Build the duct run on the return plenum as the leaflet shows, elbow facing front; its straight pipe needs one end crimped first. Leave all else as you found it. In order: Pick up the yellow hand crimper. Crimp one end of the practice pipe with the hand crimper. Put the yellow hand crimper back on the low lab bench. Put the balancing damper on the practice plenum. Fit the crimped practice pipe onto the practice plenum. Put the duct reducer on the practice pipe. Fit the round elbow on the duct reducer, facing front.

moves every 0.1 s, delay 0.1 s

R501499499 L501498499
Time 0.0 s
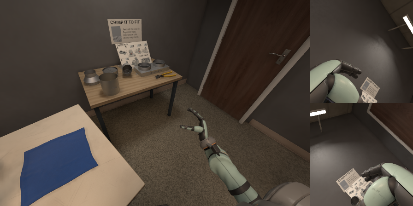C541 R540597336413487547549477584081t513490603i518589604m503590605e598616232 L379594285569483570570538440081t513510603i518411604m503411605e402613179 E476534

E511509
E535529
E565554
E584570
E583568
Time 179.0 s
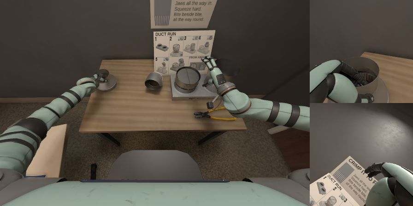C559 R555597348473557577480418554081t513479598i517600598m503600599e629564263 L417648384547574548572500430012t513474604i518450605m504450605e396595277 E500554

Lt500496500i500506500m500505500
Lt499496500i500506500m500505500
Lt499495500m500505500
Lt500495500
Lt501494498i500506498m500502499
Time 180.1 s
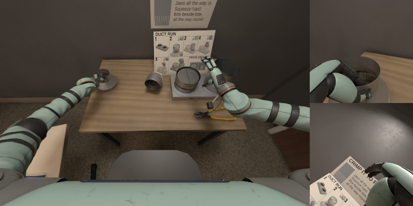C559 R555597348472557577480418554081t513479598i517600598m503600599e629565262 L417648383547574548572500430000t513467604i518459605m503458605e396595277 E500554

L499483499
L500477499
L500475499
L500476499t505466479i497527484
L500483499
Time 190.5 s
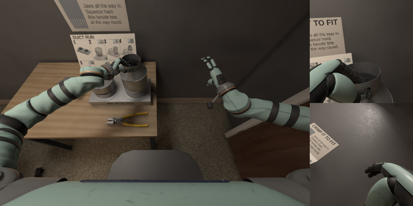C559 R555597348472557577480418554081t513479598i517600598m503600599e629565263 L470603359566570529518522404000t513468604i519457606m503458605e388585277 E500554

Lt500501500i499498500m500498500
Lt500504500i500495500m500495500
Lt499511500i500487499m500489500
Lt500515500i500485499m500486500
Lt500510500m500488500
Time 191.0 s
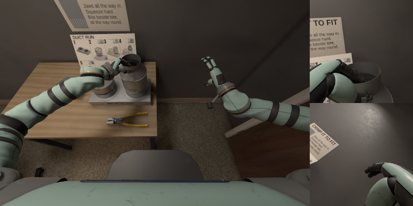C559 R555597348472557577480418554081t513479598i517600598m503600599e629565263 L470603359566570529518522404010t513473604i518451606m503451605e388586277 E500554

Lt500504500i500494500
hold
hold
hold
hold
L494481497
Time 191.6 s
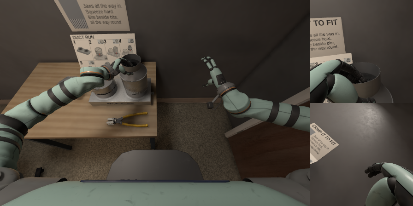C559 R555597348472557577480418554081t513479598i517600598m503600599e629565263 L470603359566570529518522404030t513482604i518439605m503440605e388586277 E500554

L487465494500499500500t500503500i500497500m500497500
L474466493500494498500
L461475493500489496500
L449486494500486495500
L442495495500485495500e477488466
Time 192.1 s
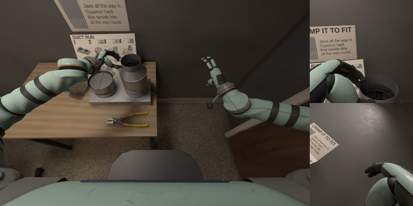C559 R555597348472557577480418554081t513479598i517600598m503600599e629565262 L456590357565567536530521407036t513485604i518436605m503437605e380578272 E500554

L439499496500485496500e479486465
L439500496500485496500e482487465
L439500496500485496500e485487467
L439500496500486496500e487486468
L439500496500486496500e490487471
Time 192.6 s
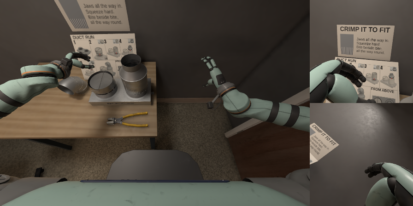C559 R555597348472557577480418554081t513479598i517600598m503600599e629565263 L423589356558562553555517419036t513485604i518436605m503437605e370570254 E500554

L439500496500486496500e493488475
L439500496500485496500e495490478
L439499496500485496500e496491481
L439499496500486496500e497493483
L439500496500486496500e498494487
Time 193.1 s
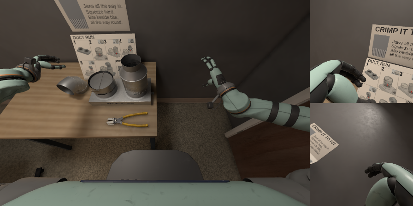C559 R555597348472557577480418554081t513479598i517600598m503600599e629565263 L390589354548558566575512435036t513485604i518436605m503437605e366562240 E500554

L439501496500485496500e499495491
L439504496500485496500e500501496
L443514495500486496500e501509498
L449527496500486496500e503521502
L461541497500488497500
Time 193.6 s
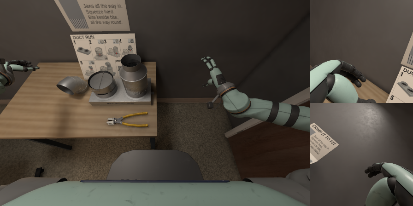C559 R555597348472557577480418554081t513479598i517600598m503600599e629565263 L358593353534554576590505456036t513485604i518436605m503437605e365560236 E500554

L473552497500491498500
L482558497500493499500
L486560498500494499500
L488561498500494499500
L490556498500494499500
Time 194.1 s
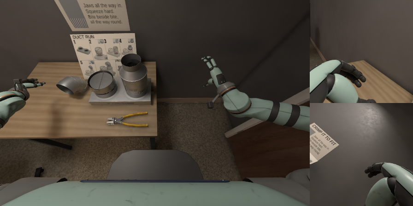C559 R555597348472557577480418554081t513479598i517600598m503600599e629564263 L345622352526553581595501469036t512485604i518436605m503437605e372582239 E500554

L495535498
L499513498
hold
hold
hold
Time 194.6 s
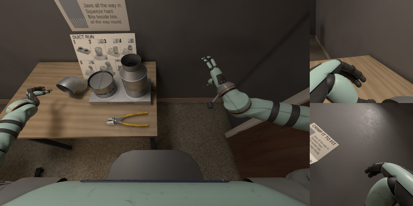C559 R555597348472557577480418554081t513479598i517600598m503600599e629564263 L342635352523553582596500473036t512485604i518436605m503437605e378593243 E500554

hold
L501499500
hold
L501499499
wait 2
L507505510
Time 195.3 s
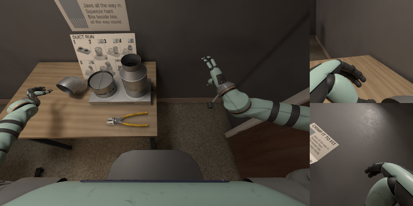C559 R555597348472557577480418554081t513479598i517600598m503600599e629564263 L342635352523553582596500473036t512485604i518436605m503437605e379593243 E500554

L512512520500499500500e513510523
L511512522
L509510518
L507508515
L505507513
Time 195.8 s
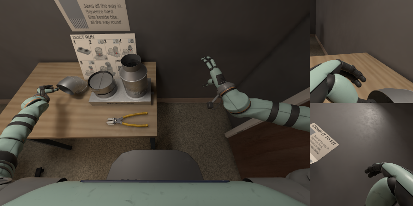C559 R555597348472557577480418554081t513479598i517600598m503600599e629565263 L347641361522553582597500474036t512485604i518436605m503437605e384597253 E500554

L504507512
L504506512
L502503508
L501500502
hold
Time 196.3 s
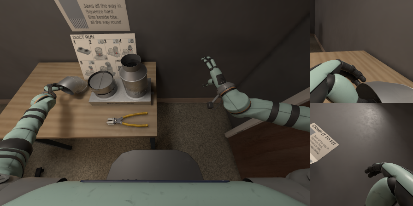C559 R555597348472557577480418554081t513479598i517600598m503600599e629565263 L349646368522553582597500474036t513485604i518436605m503437605e389598262 E500554

Lt500497500i500502500m500503500
Lt500495500i500504500m500505500
Li500505500
Lt500496500i500504500m500505500
Lt500497500i500504500m500505500
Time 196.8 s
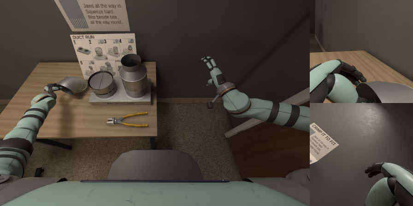C559 R555597348472557577480418554081t513479598i517600598m503600599e629565263 L349646368522553582597500474029t513481604i518440605m503441605e389598262 E500554

Lt500497500i500504500m500505500
Lt500497500i500504500m500505500
Lt500497500i500504500m500505500
Lt500496500i500504500m500505500
Li500504500m500505500
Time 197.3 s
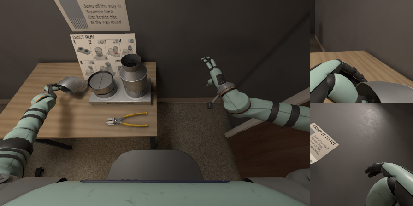C559 R555597348472557577480418554081t513479598i517600598m503600599e629565263 L349646368522553582597500474018t513477604i518445605m503448605e389598262 E500554

Lt500496500i500504500m500505500
Lt500496500i500505500m500505500
Lt500496500i500505500m500506500
Lt500496500i500505500
Lt500496500i500505500
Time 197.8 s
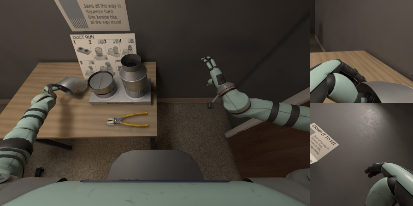C559 R555597348472557577480418554081t513479598i517600598m503600599e629565263 L349646368522553582597500474006t513472604i518452605m503455606e389598262 E500554

Lt500496500i500505500
hold
Lt501487495i499509496m501506497
Lt503474487i498517490m501511494
Lt505465478i497523485m501514491
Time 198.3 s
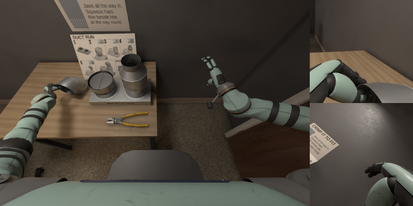C559 R555597348472557577480418554081t513479598i517600598m503600599e629565263 L348646367522553582597500474000t513468605i518457606m503458606e389598262 E500554

hold
Lm499514491
hold
hold
hold
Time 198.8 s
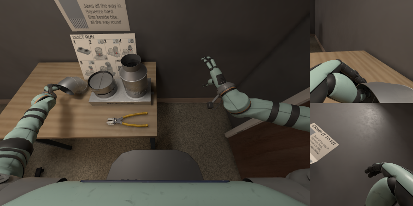C559 R555597348472557577480418554081t513479598i517600598m503600599e629565263 L349646367522553582597500474000t513466604i518458605m504459605e389598262 E500554

hold
L500497499
hold
hold
hold
L501488497
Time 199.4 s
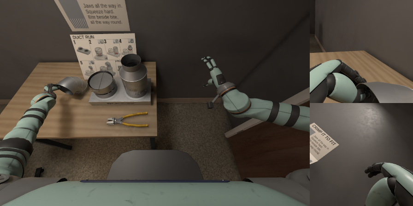C559 R555597348472557577480418554081t513479598i517600598m503600599e629565263 L348646368522553582597500474000t513466604i518458605m504459605e389598262 E500554

L501478496
L501475496
L500475496
L501475496
L501477496
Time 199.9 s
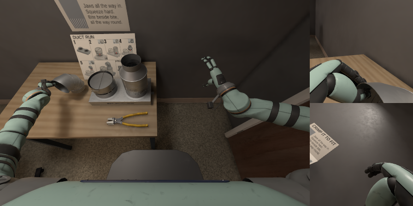C559 R555597348472557577480418554081t513479598i517600598m503600599e629565263 L348635366522553582597500474000t513466604i518458605m504459605e384596256 E500554

L501484497
hold
hold
hold
R495507499500502500500 L502477500e492489497
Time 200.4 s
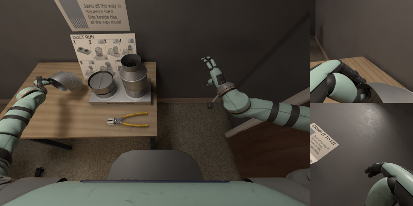C559 R555597348472557577480418554081t513479598i517600598m503600599e629565263 L349630365522553582597500474000t513466604i518458605m504459605e381593254 E500554

R489516498500505500500 L505456501501499499500e486481494
R487519498500506500500 L513452503501498499500e490486496
R487520499500506500500 L522456505501497500500t507467479i497521487m501515491e497495501
R487520499500506500500 L529458508502496500500e502501506
R487519499500506500500 L532459509502495499500
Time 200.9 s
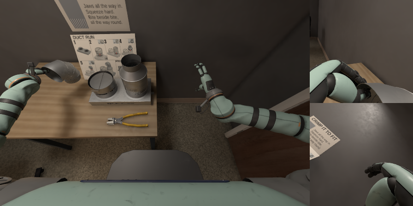C559 R549607348479557579485418555081t513479598i517600598m503600599e625576266 L355610368519552583598500478000t513466604i518458604m503459605e377588252 E500554

R487519498500505500500 L533460510502495499500
R487519498500505500500 L532461510502495499500
R486519498500506500500 L532461510502495499500
R486519499500506500500e479524504 L533460509502495499500e513501527
R487519499500506500500e479522504 L533461509502495499500e515499530
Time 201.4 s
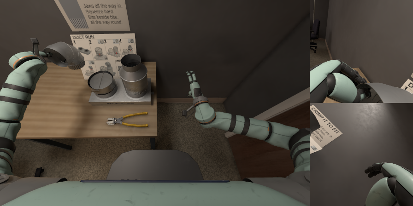C559 R542618348488557581491418557081t513479598i517600598m503600599e615591268 L372589373511549586599499488000t513466604i518458604m503459605e382591261 E500554

R488518499500505500500 L533461510502495499500e519499533
R493511499500503500500 L533461510502495499500e522497535
L533461509502495499500e524495535
L533461509502495500500e527492536
L531463508502495500500e527491534
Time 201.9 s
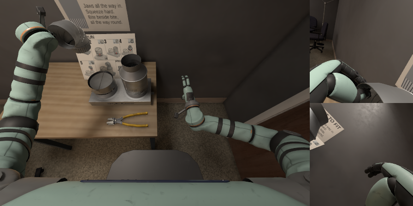C559 R538625348493557582495418557081t513479598i517600598m503600599e608599268 L390569379503547588600498498000t513466604i518458604m503459605e393590278 E500554

L519476504
hold
hold
R499498498 L499499498
hold
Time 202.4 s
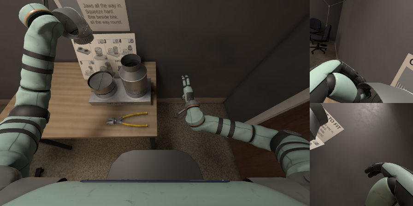C559 R538625348493557582495418557081t513479598i517600598m503600599e608599268 L396561381500546589600498501000t513466604i518458604m503459605e400587287 E500554

L501498499
hold
L501498499
hold
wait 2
B497494500
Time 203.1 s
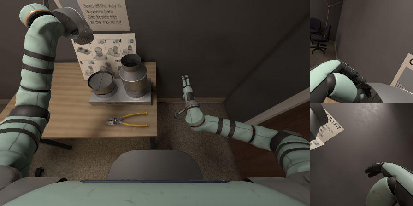C559 R538625348493557582495418557081t513479598i517600598m503600599e608599268 L396561381500546589600498501000t513466604i518458604m503459605e400587287 E500554

B493483500
B488472500
B483462500
B479454500
L504496497 B477447500
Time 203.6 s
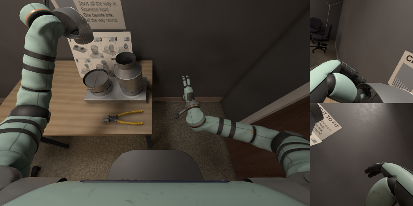C559 R539625347493557582495418557081t513479598i517600598m503600599e610599267 L397562381500546589600498501000t513466604i518458604m503459605e402587286 E500554

B475443500
B475442500
B475444500
B477447500
B480453500
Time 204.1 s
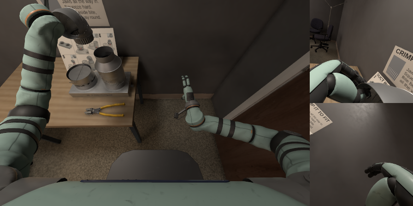C559 R537625348493557582495418557081t513479598i517600598m503600599e607599268 L396561381500546589600498501000t513466604i518458604m503459605e399587287 E500554

B483462500
B487472500
B492482500
hold
Lt508466478i497520488m502515490
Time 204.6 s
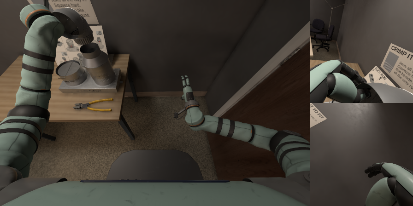C559 R537625348493557582495418557081t513479598i517600598m503600599e605599269 L395561382500546589600499501000t513466604i518458604m503459605e398587288 E500554

hold
hold
hold
hold
hold
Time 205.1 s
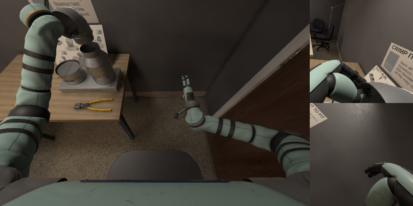C559 R538625347493557582495418557081t513479598i517600598m503600599e608599268 L396562381500546589600498501000t513466604i518458605m503459605e400587287 E500554

hold
hold
E504495
E523476
E551448
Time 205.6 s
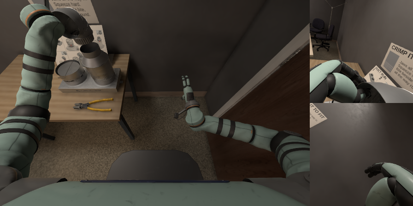C559 R538625347493557582495418557081t513479598i517600598m503600599e608599268 L397562381500546589600498501000t513466604i518458605m503459605e400587287 E500554

E576425
E582419
E565435
hold
hold
